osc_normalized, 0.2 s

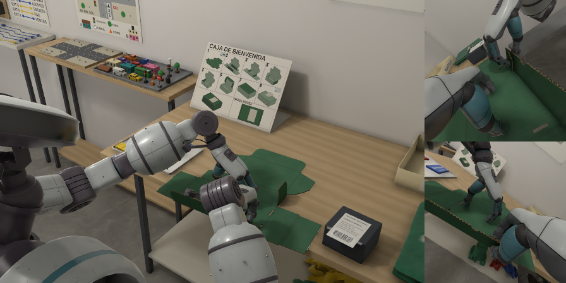R 708 -74 43, 14 1 -99, 99 7 14, 10, tips 22 45 151, 30 74 153, 6 78 153. L 814 32 22, 1 -1 -100, -4 100 -1, 84, tips 19 -5 153, 29 -110 154, 6 -109 154. Base. Camera -97 -578 898, 68 51 -52, 60 -80 -1

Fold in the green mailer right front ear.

[-0.004, -0.002, -0.008, -0.012, -0.016, -0.002, 1.00, -0.004, -0.033, 0.011, -0.001, 0.007, 0.005, 0.000, 0.008, 0.002, 0.000, 0.000, 0.000, 0.000, 0.000, 0.000, -0.39, 0.000, 0.000, 0.000, 0.000, 0.000, 0.000, 0.000, 0.000, 0.000, 0.000, 0.000, 0.000]
